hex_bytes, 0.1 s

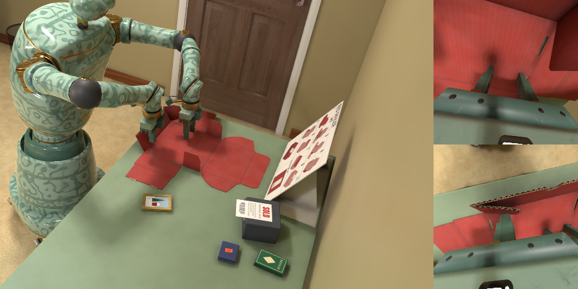R -88 1030 1376, 7 99 11, 31 -13 94, 0. L 48 1054 1478, 8 100 -3, 35 0 94, 51. Base. Camera 1830, 9 59 80, 99 -15 0

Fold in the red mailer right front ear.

78E78F79E7A97A47F5FFF8008008008008008008AB800800800
